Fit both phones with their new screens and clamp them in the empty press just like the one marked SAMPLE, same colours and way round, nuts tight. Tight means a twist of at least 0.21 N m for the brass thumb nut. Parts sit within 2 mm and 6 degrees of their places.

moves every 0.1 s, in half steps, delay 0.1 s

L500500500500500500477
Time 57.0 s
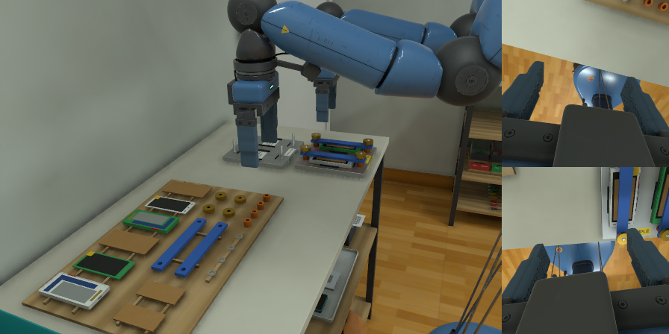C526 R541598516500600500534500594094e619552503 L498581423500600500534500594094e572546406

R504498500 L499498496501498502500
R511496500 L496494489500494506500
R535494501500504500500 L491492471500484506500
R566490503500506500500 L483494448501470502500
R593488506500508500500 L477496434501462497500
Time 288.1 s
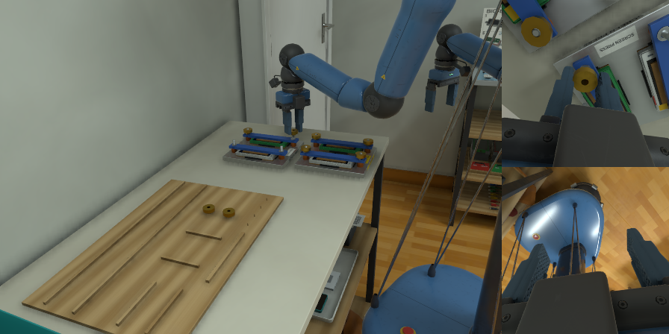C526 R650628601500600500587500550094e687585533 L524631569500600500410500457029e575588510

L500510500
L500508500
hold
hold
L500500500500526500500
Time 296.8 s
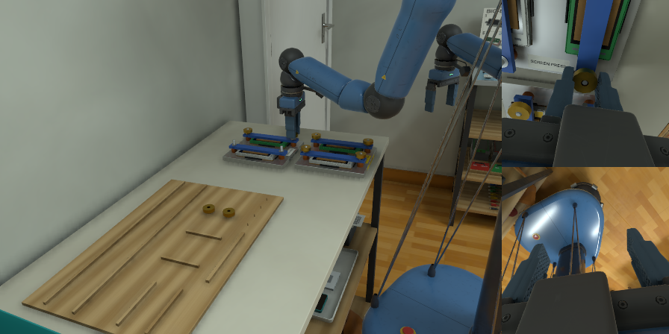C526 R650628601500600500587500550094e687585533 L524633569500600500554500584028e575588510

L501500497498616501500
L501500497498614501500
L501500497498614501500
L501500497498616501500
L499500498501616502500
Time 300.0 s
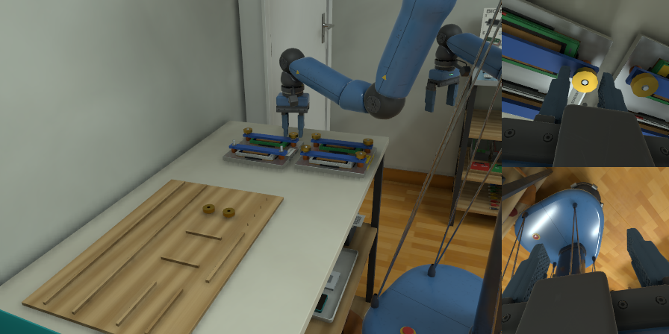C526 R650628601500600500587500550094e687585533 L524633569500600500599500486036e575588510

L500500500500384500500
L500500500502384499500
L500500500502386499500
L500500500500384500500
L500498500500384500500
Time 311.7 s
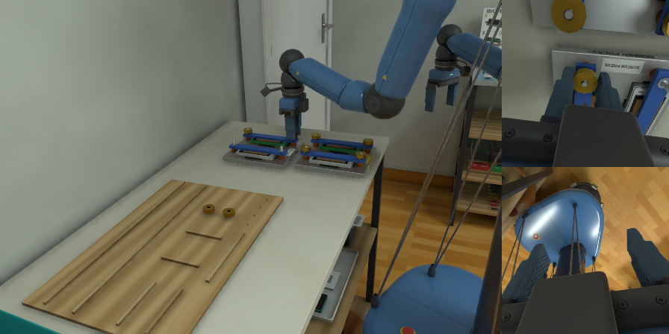C526 R650628601500600500587500550094e687585533 L524634569500600500445500416031e575588510

hold
L500498500
hold
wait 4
L500500500500476500500
L500500500500448500500
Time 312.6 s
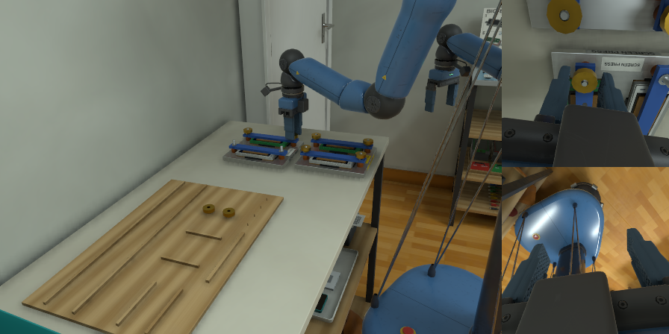C526 R650628601500600500587500550094e687585533 L524634569500600500444500417036e575588510

L500500500500424500500
L500500500500404500500
L500500500500396500500
L500500500500394500500
L500498500500394500500
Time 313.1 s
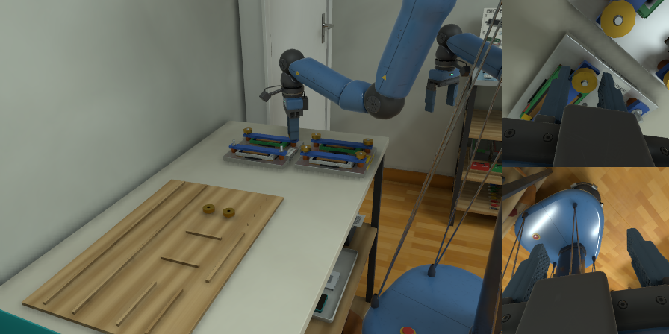C526 R650628601500600500587500550094e687585533 L524634569500600500515500401036e575588510

L500498500500394500500
L500500500500394500500
L500500500500394500500
L500500500500394500500
L500500500500394500500
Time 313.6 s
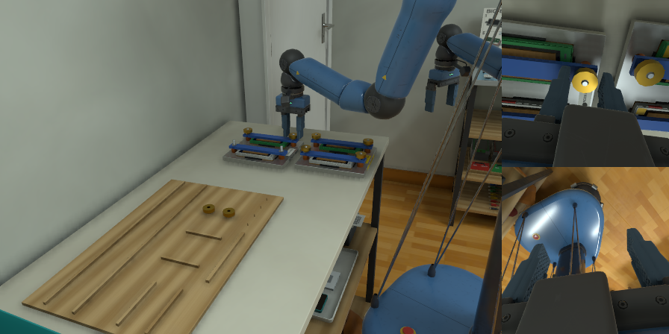C526 R650628601500600500587500550094e687585533 L524634569500600500592500460036e575588510

L500500500500394500500
L500498500502394499500
L500498500502394499500
L501500497500396500500
L502500499500394500500
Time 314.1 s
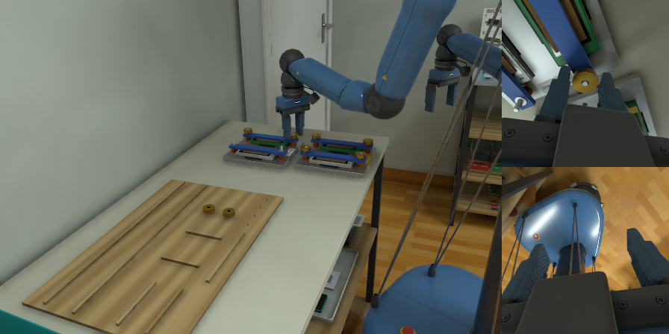C526 R650628601500600500587500550094e687585533 L524634569500600500583500556036e575588509

L500500500500398500500
L500500500500414500500
L500498500502436499485
L500498500502464499500
hold
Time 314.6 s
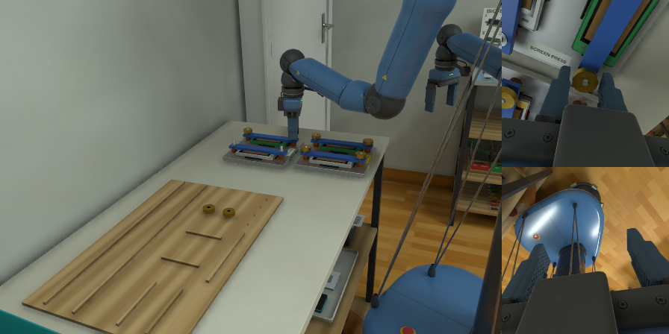C526 R650628601500600500587500550094e687585533 L524634569500600500513500599036e575588509

hold
L500500500500506500500
L500500500498526501500
L500500500498550501492
L500500500500578500500
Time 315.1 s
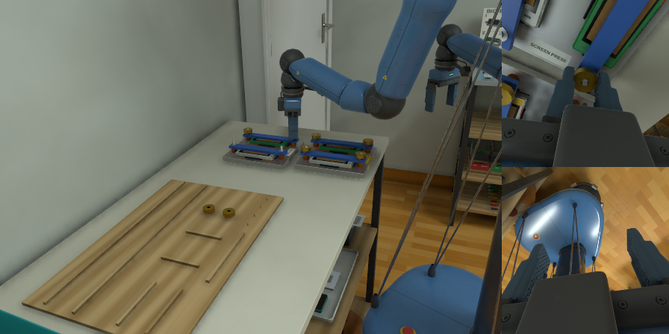C526 R650628601500600500587500550094e687585533 L524634569500600500516500599028e575588509

L500500500500598500500
L500500500498604501500
L500500500498606501500
L500500500498606501500
L500500500498608501500
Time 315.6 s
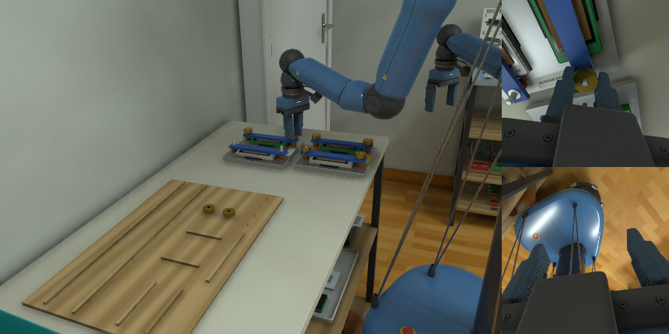C526 R650628601500600500587500550094e687585533 L524634569500600500586500551027e575588509

L500500500500608500500
L500500500501606502500
L500500500501606502500
L500500500501608502500
L500500500501608502500
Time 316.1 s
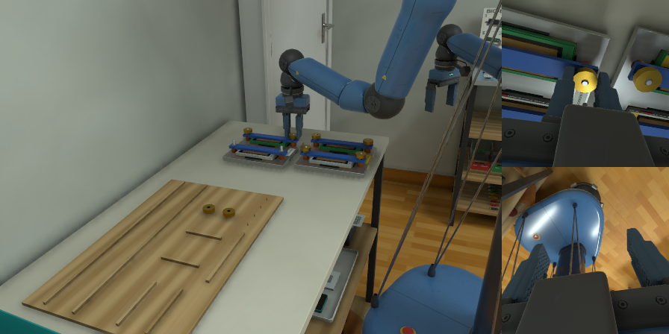C526 R650628601500600500587500550094e687585533 L524634569500600500589500453027e575588510

L500500500501608502500
L500500500501608502500
L500500500500606500500
L502500499500592500490
L502500499500570500490
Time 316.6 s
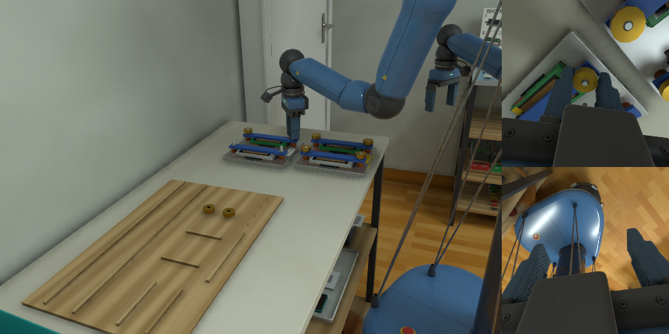C526 R650628601500600500587500550094e687585533 L524634569500600500510500400030e575588510

L500500500500538500500
L499500498500514500500
L500500500500502500490
hold
hold
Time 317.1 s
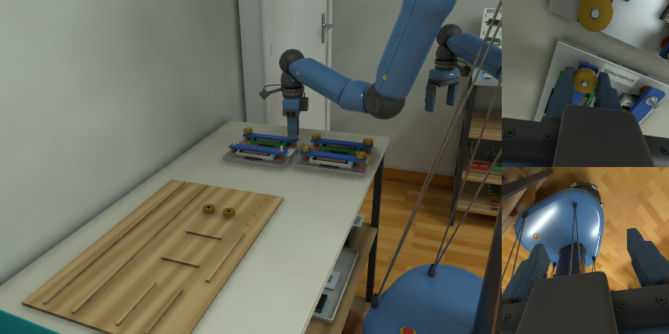C526 R650628601500600500587500550094e687585533 L524634569500600500476500403028e575588509

hold
hold
hold
L500500500500498500512
hold
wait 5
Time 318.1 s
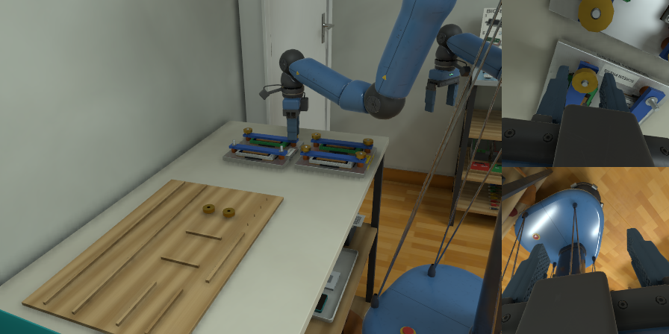C526 R650628601500600500587500550094e687585533 L524634569500600500477500403040e575588510

hold
L499482498500500500504
L499464496500498500500
L494462490500490500500
L485472478500478500500
L468486453500456500500
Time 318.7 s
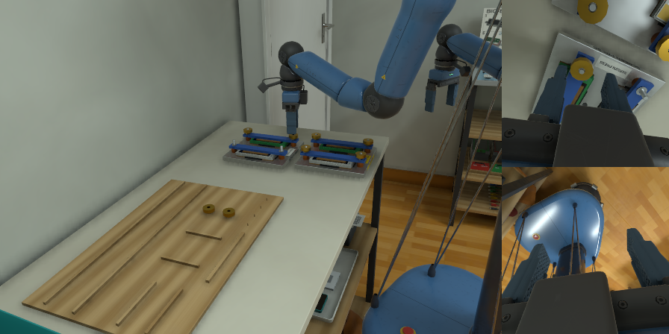C526 R650628601500600500587500550094e687585533 L523628568500600500483500401044e574588510

L453496426500432500500
L441500407500414500500
L433500398500406500500
L431500394500402500500
L431500394500400500500
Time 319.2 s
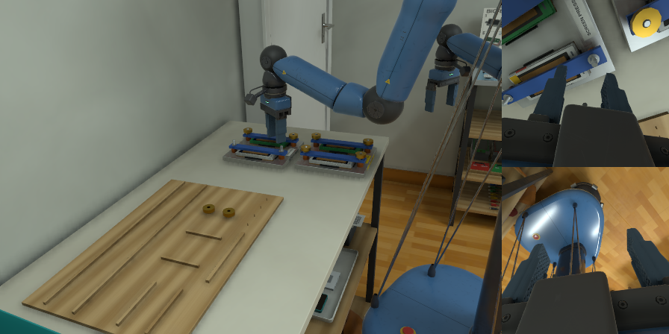C526 R650628601500600500587500550094e687585533 L508627545500600501553501415044e572589503

L431502394498400501500
L429504393497400499500
L429508393499400498500
L429512393498400501500
L431516394498400501500
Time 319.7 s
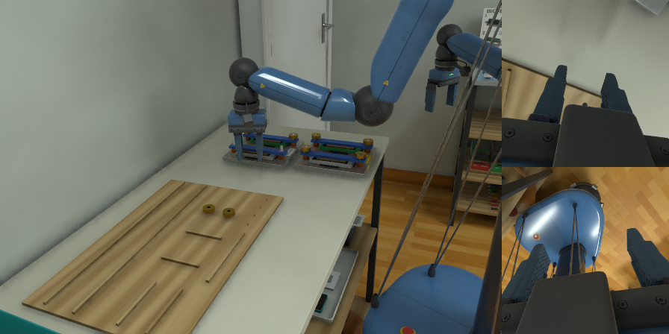C526 R650628601500600500587500550094e687585533 L488628516501600501600499495044e564587497

L431518394498400501500
L431520394498402501500
L433520398498404501500
L441518412499416503500
L452514429499434503500
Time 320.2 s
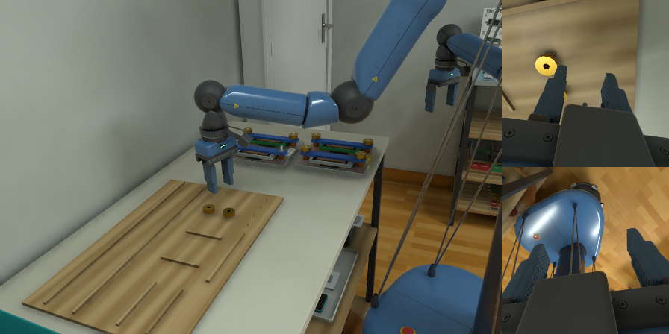C526 R650628601500600500587500550094e687585533 L470633487501600500563499577044e550582489

L469508456498458501500
L485502480500478500500
L495500493
hold
hold
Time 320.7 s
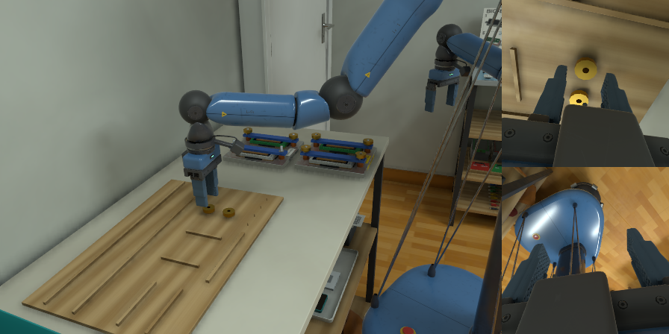C526 R650628601500600500587500550094e687585533 L464635479501600501539499592044e543577484

hold
L501506502
L501512502
L501522502
L501530502
L500526500
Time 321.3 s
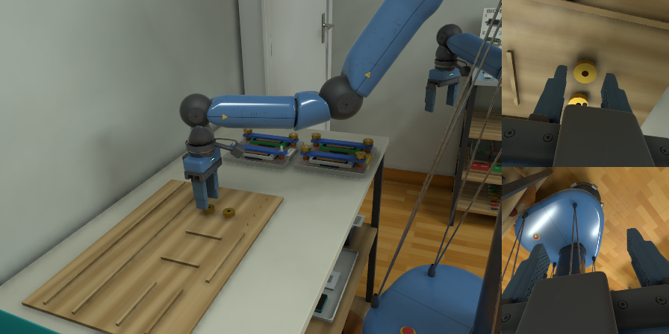C526 R650628601500600500587500550094e687585533 L464638479500600500540499592044e543578485

L500514500
L500506500
hold
hold
L500498500498500501475
